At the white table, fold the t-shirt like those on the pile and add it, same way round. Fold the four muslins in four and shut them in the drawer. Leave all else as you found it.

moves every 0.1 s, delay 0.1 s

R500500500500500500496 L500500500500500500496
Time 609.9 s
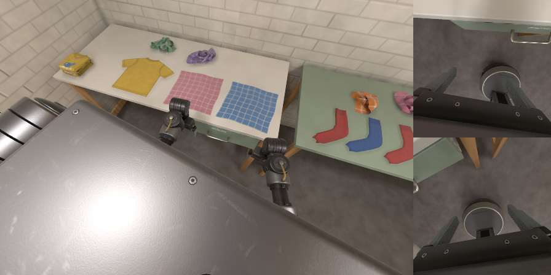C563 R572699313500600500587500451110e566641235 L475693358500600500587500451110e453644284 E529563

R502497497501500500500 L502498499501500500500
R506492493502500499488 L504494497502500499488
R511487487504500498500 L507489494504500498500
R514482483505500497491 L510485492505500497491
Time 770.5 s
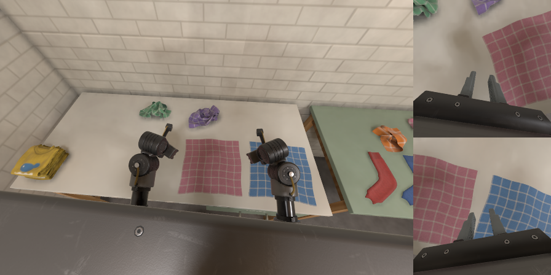C557 R561671337500593537589483542028e566645244 L462671343507593537580517442028e447646251 E506557

R492508517497486494500 L507509513497514506500
R493509517497486494500 L507509513497514506500
R493510517496486495500 L508509513497514506500
R493510516496486495500 L507510513497514506500
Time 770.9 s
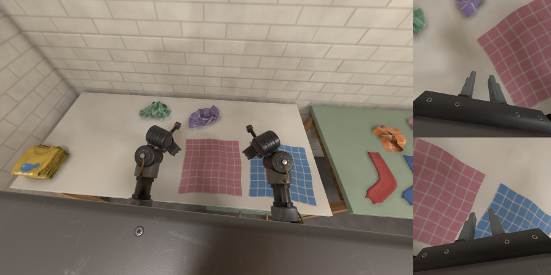C557 R558675344501595532577479560028e568644254 L465674348506595531565520426028e447645259 E506557

R492510516496486495497 L507510514498514506497
R493510516496486495500 L506510514498514506500
R494510517496486495500 L507510514497514506500
R494510517495486496500 L508510514496514505500
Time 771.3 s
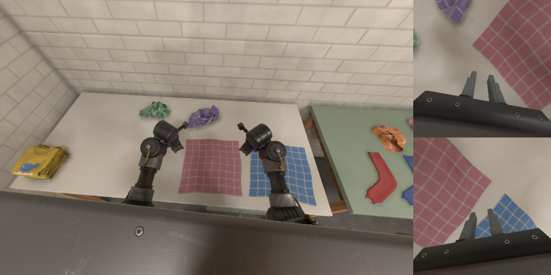C557 R555679351502596527561478576025e569641264 L468679354503596527546522414025e446643268 E506557

R494511516494486498500 L508511514495514503500
R494512516494486499500 L507512514494514502500
R495513516494486499500 L507513515494514502500
R496514517493486499500 L507514515494513503500
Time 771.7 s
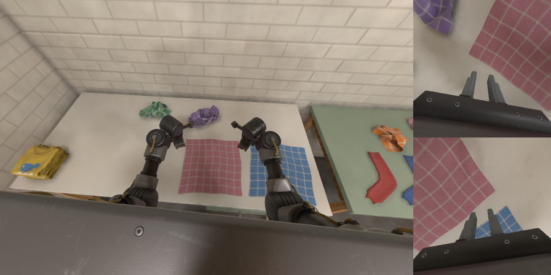C557 R552683357500598519546483587025e568638272 L470683360503598519529517406025e448641275 E506557

R496514517493486499500 L508515516493513503500
R495515517493486499500 L507515516493514503500
R496516517493486499500 L507515516493514502500
R497515516494487499500 L507515515494513502500
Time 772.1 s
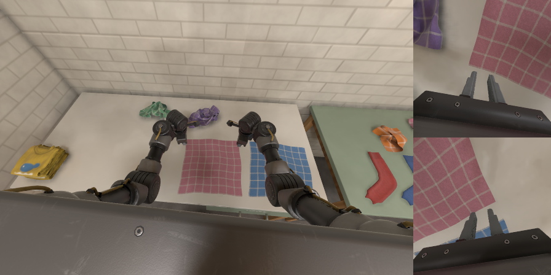C557 R550691365499600508524493597025e569628288 L474691367502600507507507400025e449634291 E506557

R497513514495488499500 L506514514495512502500
R497511511495490499500 L505511511496510502500
R499508508496493499500 L504508508497507501500
R500504504 L502504504
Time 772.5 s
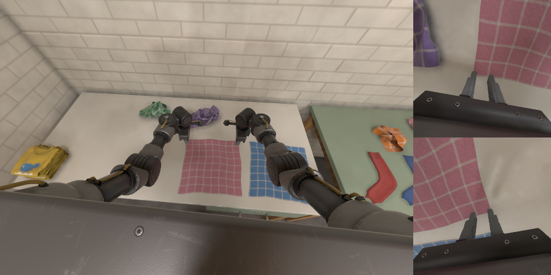C557 R549695369500600501511499599025e569620298 L476695372500600501493501400025e450628300 E506557

hold
L500499499500500500500
hold
hold
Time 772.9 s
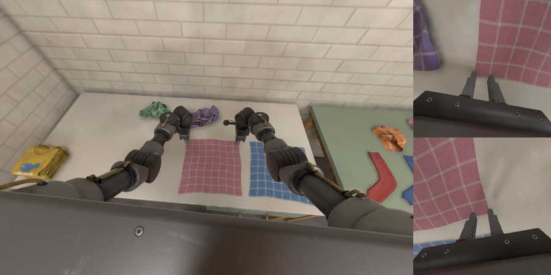C557 R549696370500600500509500600025e568617301 L476696372500600500491500400025e450626303 E506557

R500503500 L500503500
R500505500 L500505500
R500505500 L499505500
R500505500 L499505500
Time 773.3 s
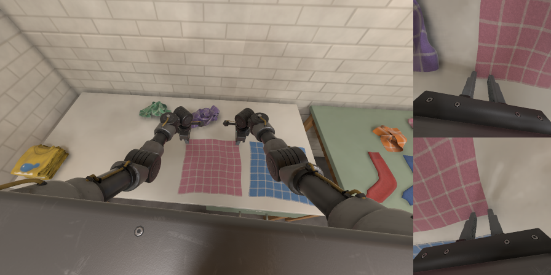C557 R550697370500600500509500600025e568617301 L476697372500600500491500400025e450626303 E506557

R500506500 L499505500
R500506500 L498505500
R500505500 L498505500500501500500
R500505500 L499505500
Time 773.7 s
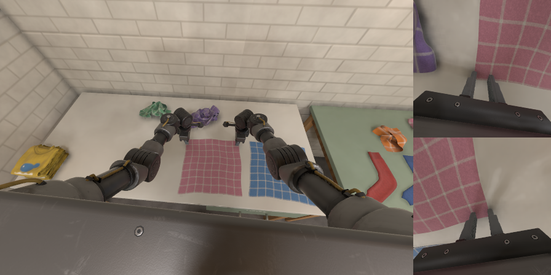C557 R550700370500600500509500600025e568616302 L475699372500600500491500400025e449626304 E506557

hold
hold
hold
R500501499 L500501499
R500502499 L500502499
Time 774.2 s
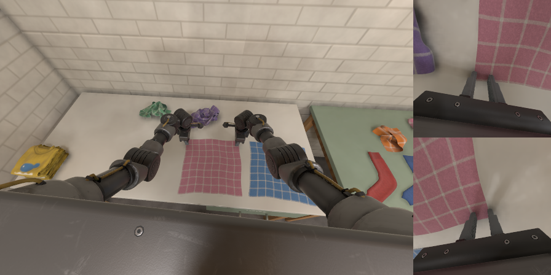C557 R550701370500600500509500600025e567616303 L475700372500600500491500400025e449626304 E506557

R500502500 L499503500
R500503500 L500503500
L500503500
hold
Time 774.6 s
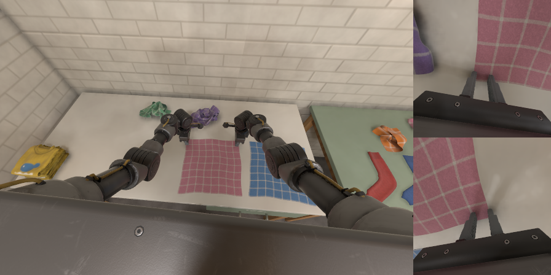C557 R549701370500600500509500600025e567615304 L475701373500600500491500400025e449626305 E506557

R500503499500499500494 L500503500500500500494
L500503499
R500503498500500500490 L500503498500500500490
R500503497500500500490 L499503498
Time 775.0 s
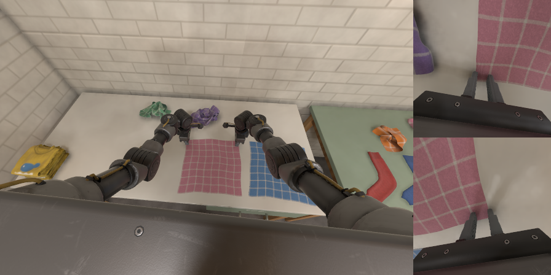C557 R549701370500600500508500600019e567616303 L475701372500600500491500400016e449626304 E506557

R500503498500500500496 L499503498500500500495
R500503497 L499503497
R500503497500501500496 L499503497499500500496
R500503497 L499504497
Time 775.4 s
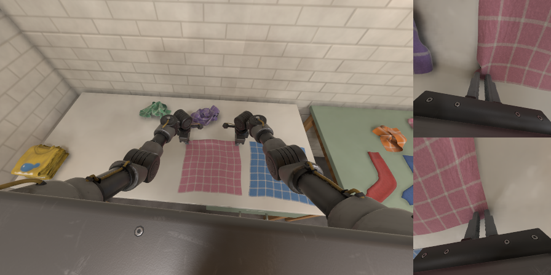C557 R549701369500600500508500600007e568617302 L475701372500600501491501400011e449627303 E506557

R500503497500500500497 L500503497
R500503497 L500503496
R500503497 L499503496500500500495
L499504496
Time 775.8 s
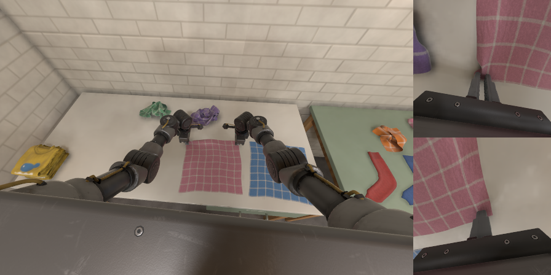C557 R549701369500600501509499600000e568619300 L475701371500600500491500400009e449627302 E506557

R500503497
L499503498
hold
hold
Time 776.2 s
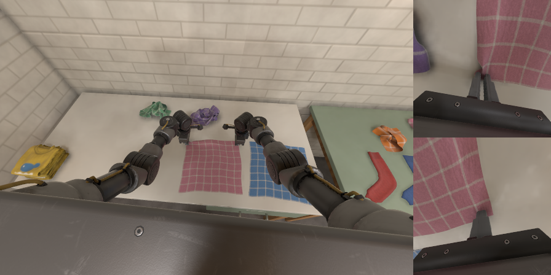C557 R549701368500600501509499600000e568619300 L475701370501600501491501400009e448628302 E506557

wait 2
R500499499499500500500
R500497498498500500520
R500496498
R500496498499500500540
R500498497500500500538
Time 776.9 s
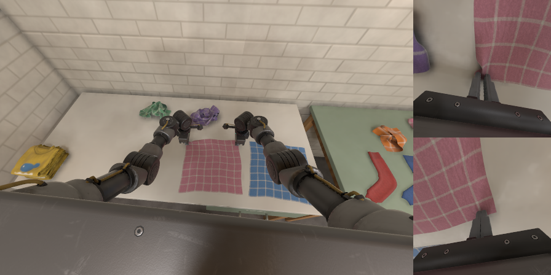C557 R549700367500600499509501600014e568619299 L475701370500600500491500400009e448628302 E506557

R500499497
R499500496
R499501498
R500502498
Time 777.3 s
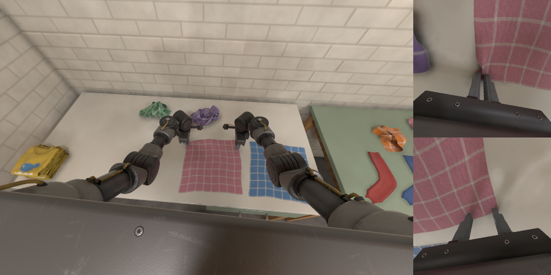C557 R549699366500600500509500600044e569621297 L475701370500600501491501400009e448628302 E506557

R500503500
R500504500
R500505501
hold
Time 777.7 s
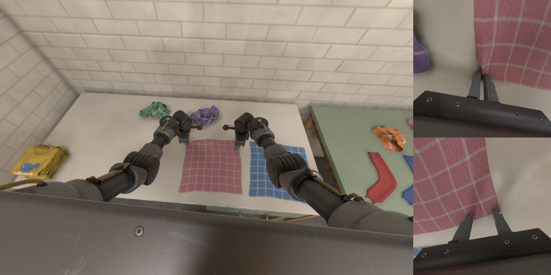C557 R549700366500600499509501600044e569621298 L475701370500600501491501400009e448628302 E506557

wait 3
R500503499
hold
hold
R500504500
hold
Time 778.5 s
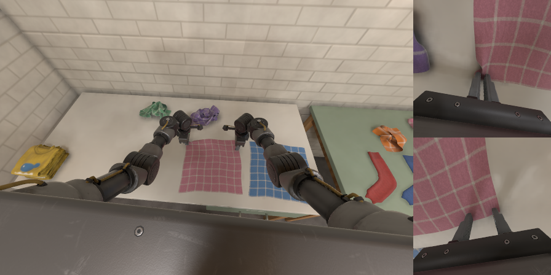C557 R549701366500600500509500600044e569621298 L475701370500600501491501400009e448628302 E506557

hold
hold
R500503499499500500493
hold
hold
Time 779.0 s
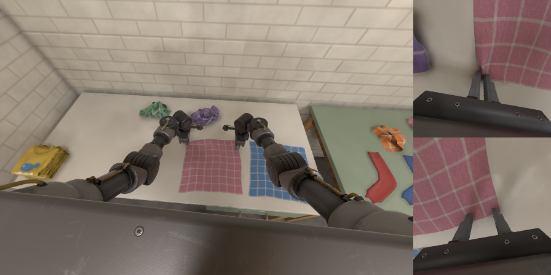C557 R549701366500600500509500600040e569621298 L475701370500600501491501400009e448628302 E506557

R500504499
R500504499500500500497
hold
R500504499499500500494
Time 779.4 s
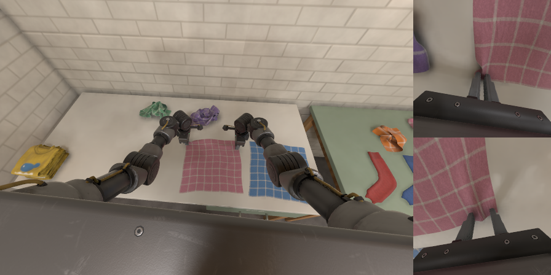C557 R549701366500600500509500600035e569621298 L475701370500600501491501400009e448628302 E506557

hold
R500504500499500500496
hold
R500504499500500500495
